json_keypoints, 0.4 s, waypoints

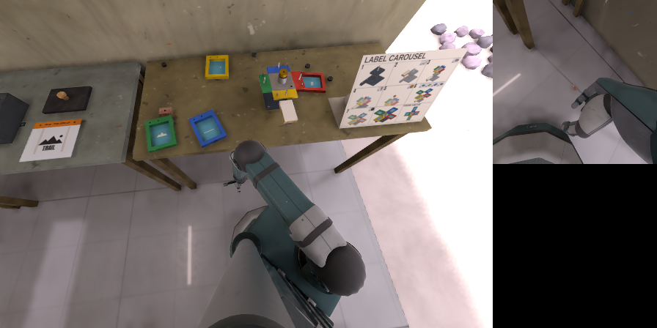R 122 400 461, -37 -40 -84, 52 65 -55, 20, tips 15 23 124, 15 71 126, 7 44 74. Base. Camera -18 210 1491, 27 24 -93, 66 -75 0
{"arm": {"points": [166.9, 448.5, 561.0, 111.8, 387.1, 471.6, 132.5, 413.0, 449.8], "thumb": [14.6, 22.7, 124.3], "index": [14.9, 71.0, 125.7], "middle": [6.6, 43.9, 73.9]}, "base": [0.0, 0.0, 0.000]}

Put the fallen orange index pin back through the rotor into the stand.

{"arm": {"points": [230.8, 431.9, 578.3, 169.0, 425.7, 473.7, 199.1, 449.1, 462.2], "thumb": [14.8, 22.6, 124.3], "index": [14.8, 71.1, 125.7], "middle": [6.6, 43.4, 73.9]}, "base": [0.3, 0.0, 0.000]}
